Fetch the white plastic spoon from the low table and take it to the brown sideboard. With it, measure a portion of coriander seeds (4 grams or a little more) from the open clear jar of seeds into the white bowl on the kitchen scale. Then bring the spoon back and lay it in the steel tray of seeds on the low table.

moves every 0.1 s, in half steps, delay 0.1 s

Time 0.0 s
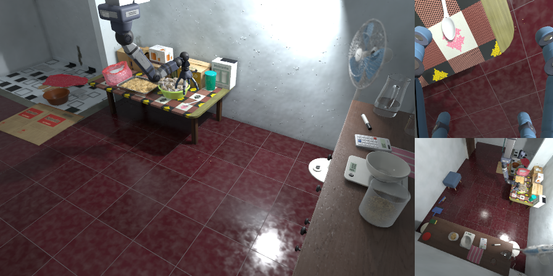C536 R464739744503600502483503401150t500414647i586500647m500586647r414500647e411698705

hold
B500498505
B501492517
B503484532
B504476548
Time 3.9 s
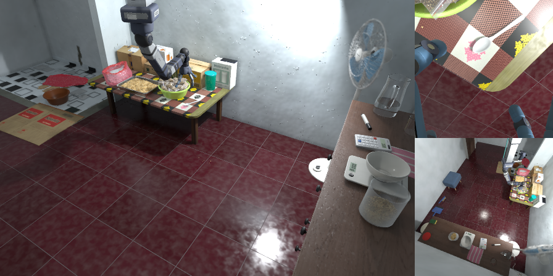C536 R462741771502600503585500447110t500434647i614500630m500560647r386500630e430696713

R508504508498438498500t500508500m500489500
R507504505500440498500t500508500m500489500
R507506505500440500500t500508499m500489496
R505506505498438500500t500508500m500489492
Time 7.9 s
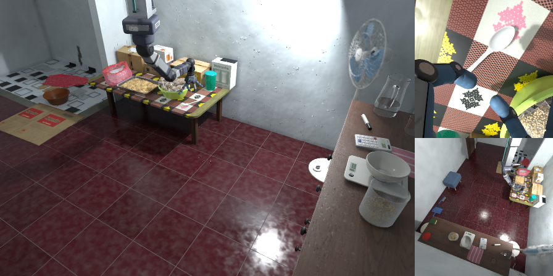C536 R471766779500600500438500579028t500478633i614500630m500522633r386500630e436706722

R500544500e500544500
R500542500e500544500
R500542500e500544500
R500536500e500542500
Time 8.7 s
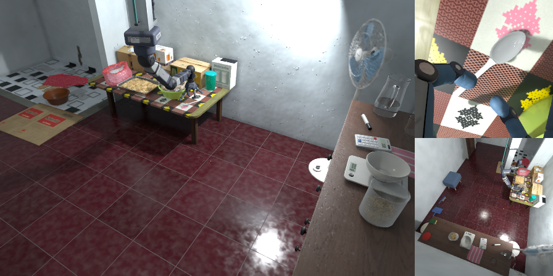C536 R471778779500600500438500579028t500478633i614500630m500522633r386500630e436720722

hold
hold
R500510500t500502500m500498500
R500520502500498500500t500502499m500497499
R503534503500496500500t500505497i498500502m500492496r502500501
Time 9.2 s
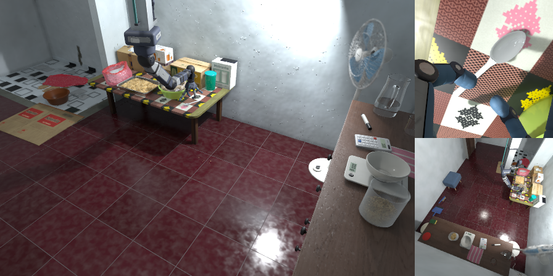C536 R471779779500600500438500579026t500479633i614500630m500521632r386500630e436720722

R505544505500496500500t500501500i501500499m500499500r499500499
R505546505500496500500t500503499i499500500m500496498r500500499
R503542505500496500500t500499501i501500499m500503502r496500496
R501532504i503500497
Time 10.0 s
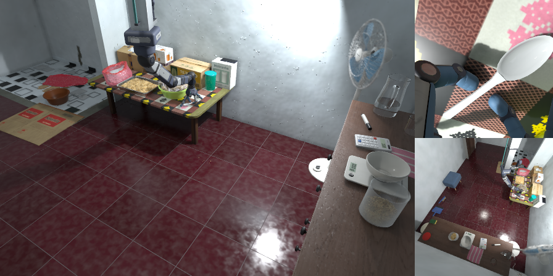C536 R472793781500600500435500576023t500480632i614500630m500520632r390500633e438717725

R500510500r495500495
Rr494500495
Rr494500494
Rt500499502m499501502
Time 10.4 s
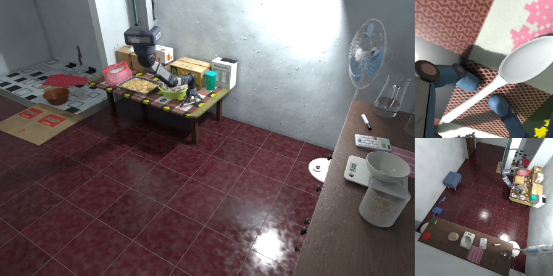C536 R472794781500600500435500576021t500481631i615500629m501519631r387500631e438717725

Rm499502502r497500497
Rt500500502m499500502r498500498
Rt500503501m499497501
Rt500503501r498500498
Rt500503501m499496501
Rt500503501m499497501
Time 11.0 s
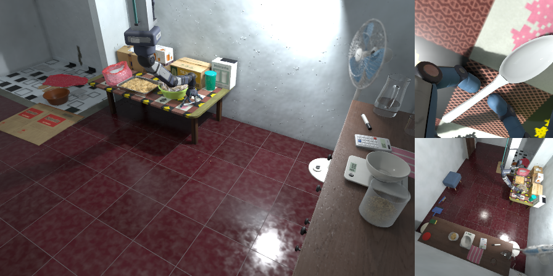C536 R472794781500600500435500576015t500485631i615500629m501516631r388500631e438717725

Rm500497502
Rt500503502m500497502
Rt500503502m500497502
Rt500499500m499500500
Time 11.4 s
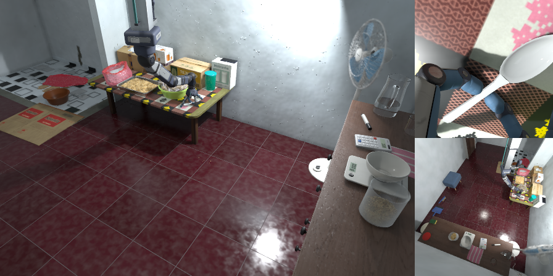C536 R472794781500600500435500576007t500488632i615500629m500512632r388500632e438717725

Rt500500499i496500503m499497498r499500499
Ri494500505m500497497r503500503
Rt500501500i494500505m500497499r505500504
Ri494500505r506500505
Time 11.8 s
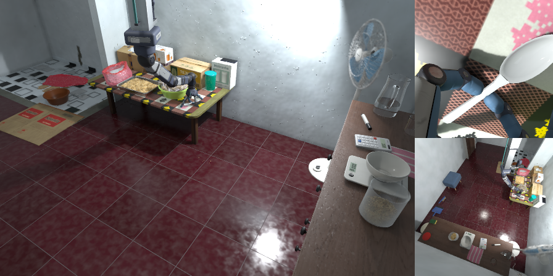C536 R472794781500600500435500576007t500488631i612500631m500511631r388500632e438717725

Ri494500505r507500505
hold
R497506495
R497502495
R497496495
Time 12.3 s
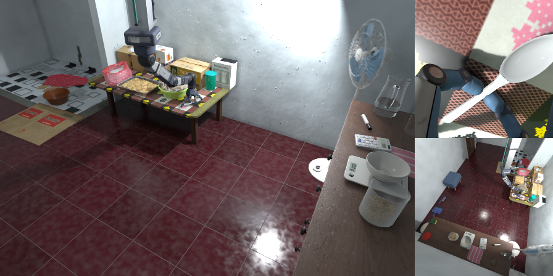C536 R472794781500600500435500576007t500488631i611500632m500511631r390500633e438717725

R497484497t500502499i494500505m500496498r506500505
R497476497500504500500i494500505r507500505
R496476493500518500500i494500504r507500504
R491484486500532500500t500503498i497500502r503500502
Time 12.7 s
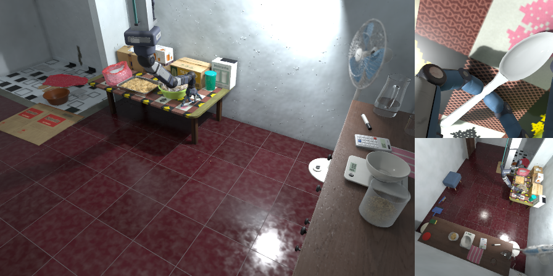C536 R472790781500600500437500578007t500488632i605500637m500511631r397500639e437719723

R488492480500544500500r504500502
R487498476498554500500i498500501r505500503
R486500474498558500500
R487500476500560500500
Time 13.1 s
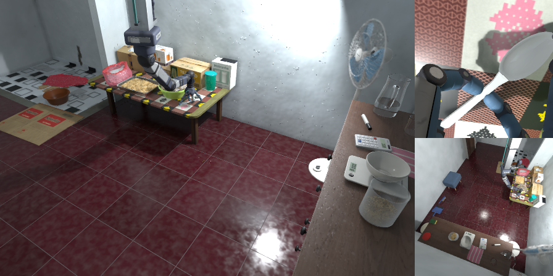C536 R469789776500600500468500595006t500488631i601500640m500511631r403500642e434724718

R484500475500560500500i497500502r502500501
R484500473500560500500
R486500474500560500500
R486502474500560502500
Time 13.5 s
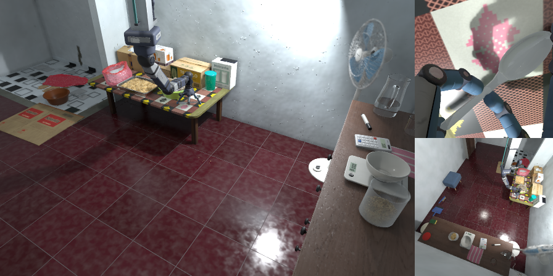C536 R466788771501600500512500599006t500488631i599500641m500511631r405500643e431728713

R485502477500558502500
R484500475500558500500
R484500475500558500500
R486502474498560500500
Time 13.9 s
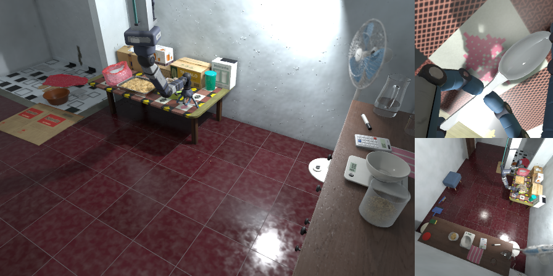C536 R463789766500600500553500585006t500488631i599500641m500511631r405500643e428732707

R484500475498560500500
R487500476500560500500
R484500475500558500500
R486500474500560500500
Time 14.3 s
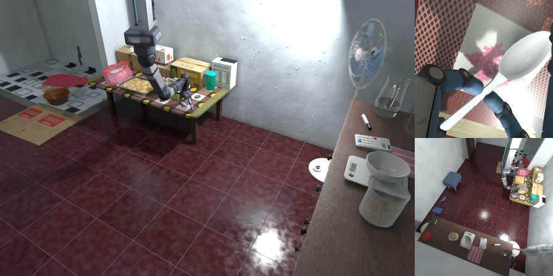C536 R459789760500600500584500554006t500488631i599500641m500511631r405500643e425734703

R486500474500560500500
R484502475500558500500
R484502475500558500500
R484500475500560500500
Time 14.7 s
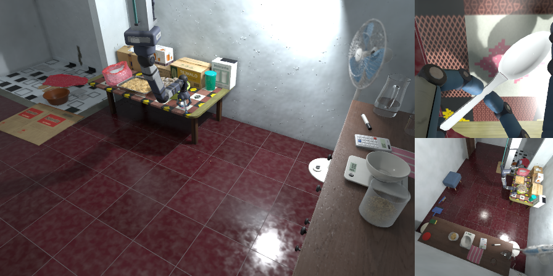C536 R456789755500600500599500514006t500488631i599500641m500511631r405500643e422737697

R486500474500560500500
R486500474500558500500
R486502474500556502500
R487502478500552502500
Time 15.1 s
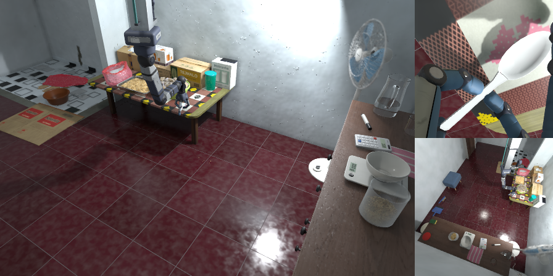C536 R453789749500600500595500470006t500488631i599500641m500511631r405500643e419738692

R490508484498540500500
R494512489498526500500
R497518495500514500500
R498520498
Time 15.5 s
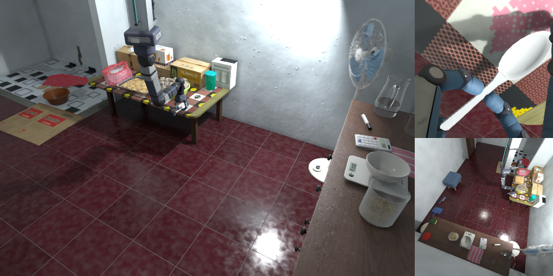C536 R451790746500600500584500446006t500488631i599500641m500511631r405500643e417739690

R498516500
R500510500i499500501r501500500
R500510500
Ri500499500
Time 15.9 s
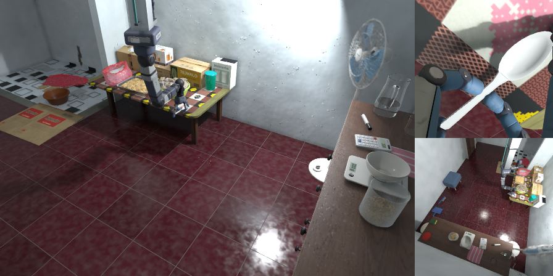C536 R451793746501600501584500445006t500488631i601500640m500511631r406500643e416739688

Ri502500499
hold
Rt500502499m500498499
Rt500501500i499500500m500499500
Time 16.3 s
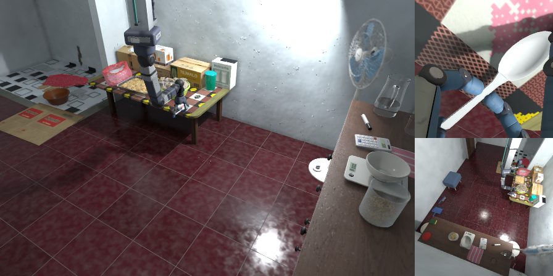C536 R451793746501600502584500445006t500488631i603501639m500511631r406500643e416740688

Rt500499500m500501500
hold
Rt500499500
Rt500499500m500501500
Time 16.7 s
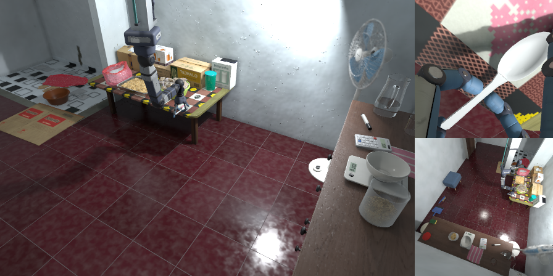C536 R451793746501600502584500445009t500487632i601501640m500512632r406500643e416739688

Rt500497500m500503500
Rt500493500i504500497m500508500r493500496
Rt500491501i510499493m500510501r488500493
Rr486500491
Ri513499489r489500492
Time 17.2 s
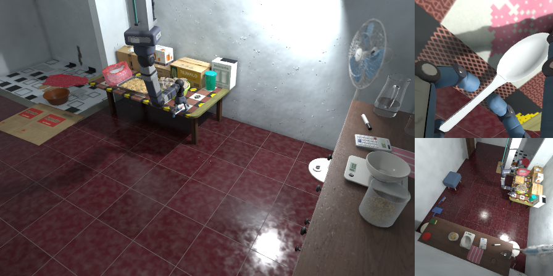C536 R451793746501600501584500445025t500479632i605500637m500520632r397500638e416740688

Ri510500491m500502500r491500493
Ri509500492
Ri505500495
R500498500i502500498
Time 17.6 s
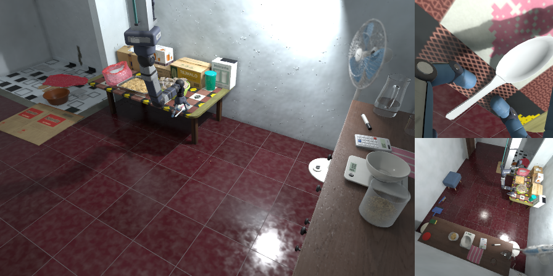C536 R451794746500600500584500446030t500477633i615500629m500523632r387500630e417739689

R500494500r499500499
R500488500
R500478498502500498500
R497470495503500497500
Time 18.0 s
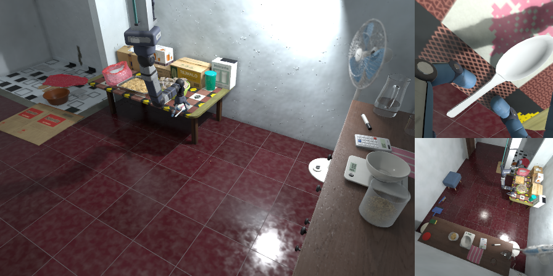C536 R451792746500600500584500446030t500477633i614500630m500523632r386500629e417739689

R493466487507500496500
R490466484509500496500
R491472486507500496500
R494482491505500497500
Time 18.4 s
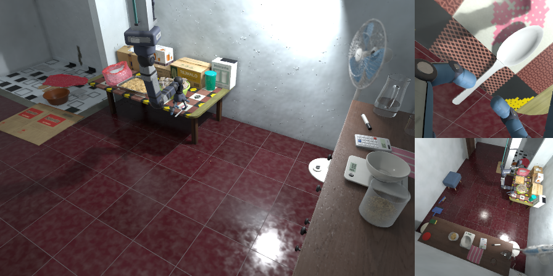C536 R450785744503600506584501446030t500477633i614500630m500523632r386500629e414740685

R497490497
hold
hold
hold
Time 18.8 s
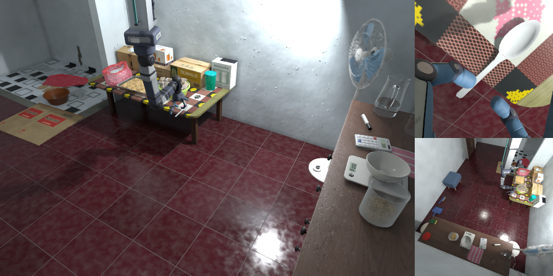C536 R449783743504600507584501446030t500477633i614500630m500523632r386500629e413740684

Rt500499500
Rt500492506i498500502m500508506r504500503
Rt500477513i489500508m500527515r513500509
Rt500457515i479500513m500545515r522500514
Rt500453508i477500513m500551507r523500514
Rt500464500i483500508
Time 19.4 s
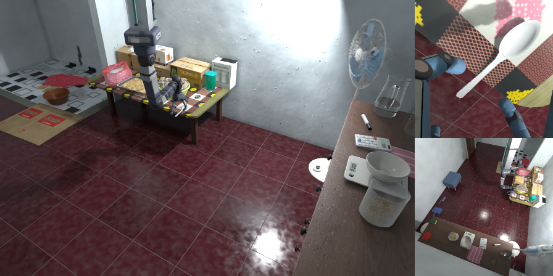C536 R449783743504600507584501446100t500442649i598500641m500558649r402500640e413740684

Rt500480497m500519497
hold
Ri499500501
Rt500505500i497500501m500499500r503500500
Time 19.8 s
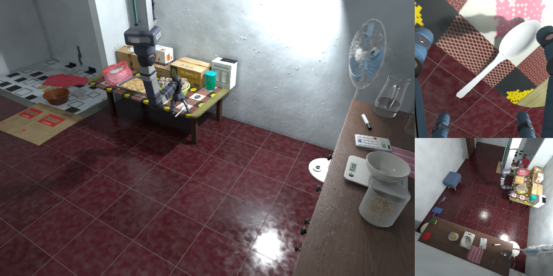C536 R449783743504600507584501446150t500414647i586500646m500585647r413500647e413740684

R497500495505504497500t500509500i494500500m500495500r506500500
R493500487511508494500t500511500i491500500m500492500r508500500
R486498474520512489500t500510500i490500500m500491500r509500500
R481498467528516488500t500507500i490500500m500490500r510500500
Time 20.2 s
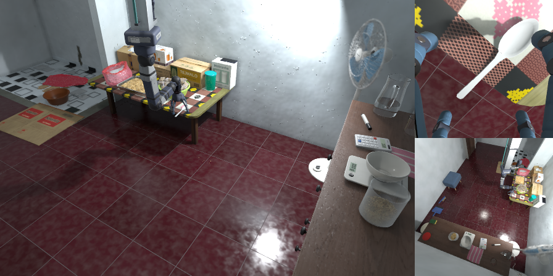C536 R448783741508599513582501442137t500425647i578500647m500578647r421500647e409741676

R477498462534520486500t500505500i490500500m500490500r510500500
R477496460536520486500t500504500i489500500m500490500r510500500
R477498462538520488500t500505500i489500500m500490500r510500500
R480502465538520488500t500506500i489500500m500490500r511500500
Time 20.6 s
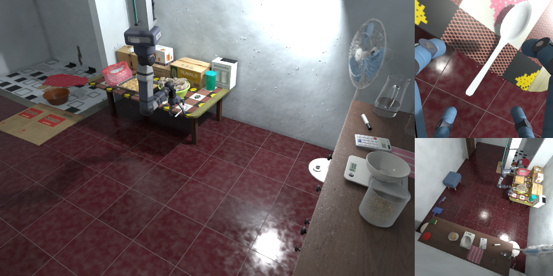C536 R444782734520592534573509432117t500433647i565500647m500566647r434500647e396738654

R485508470540518487500t500507500i489500500m500490500r511500500e438456403
R489512476541518489500t500507500i489500500m500490500r511500500
R486518483541516491500t500508500i488500500m500489500r511500500e449456435
R489522486541514493500t500508500i488500500m500489500r511500500e461460451
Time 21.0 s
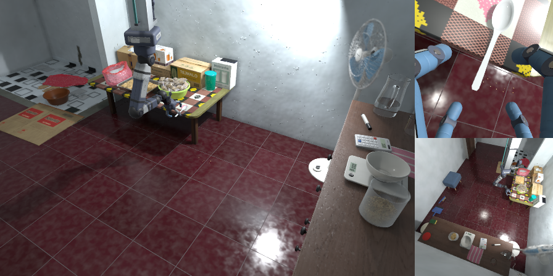C536 R441783729533577555565523427096t500441647i551500647m500553647r447500647e384729636

R491526486543514493500t500508500i488500500m500489500r511500500e477468460
R491526486543514493500t500508500i488500500m500488500r511500500
R493526485542512495500t500509499i488500499m500488499r512500499
R491524488544510497500t500510499i489500499m500488499r512500499
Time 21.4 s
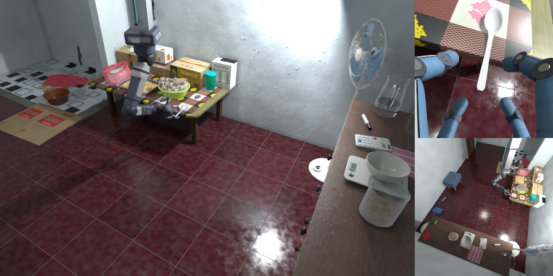C536 R440787726544555571559542431072t500452647i537500647m500540647r460500647e380724630

R493524487544508495500t500511500i489500500m500488500r512500500
R495524487544508497500t500511500i495500500m500489500r511500500
R490522492542508497500t500511500i496500500m500495500r505500500
R494520491538506498500t500511500i497500500m500496500r504500500
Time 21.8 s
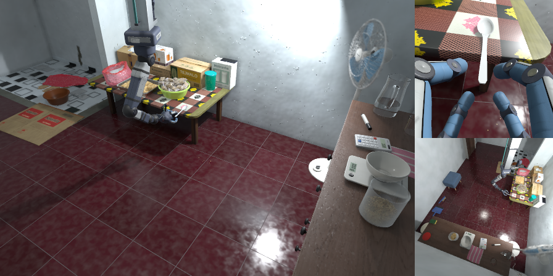C536 R438792724549530582556561444044t500465646i527500647m500526647r474500647e383726633

R498514492530504498500t500503500i498500499m500497499r502500499
R497510497520500498500t500507497i485500494m500485494r515500494
R500504498510500498500t500501500i499500500m500499500r501500500
Rt500503501
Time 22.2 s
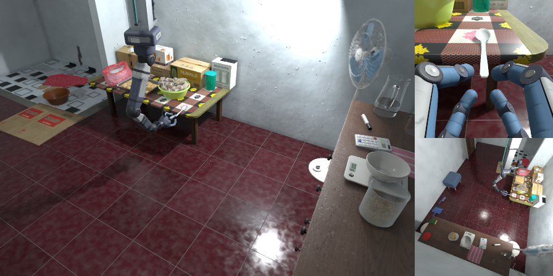C536 R437794722551513585556570455027t500475645i518500644m500518644r482500644e386730638

Rt500500501i505500502m500505502r495500502
Rt500508497i489500495m500489495r511500495
R500500502t500501500i500500501m500499500r501500500
R503500505t500502501i499500502m500500502r501500502
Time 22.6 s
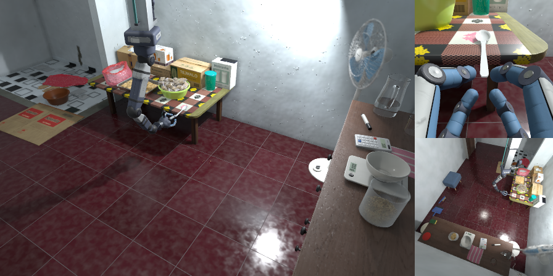C536 R437794722552512585556570456021t500479645i517500644m500516644r483500644e386730638

R506502511t500501502m500503503r497500503
R512502520t500501501i501500501m500502501r498500501
R516502527t500505498i492500497m500492497r507500497
R517502531t500502500i499500500m500499500r501500500
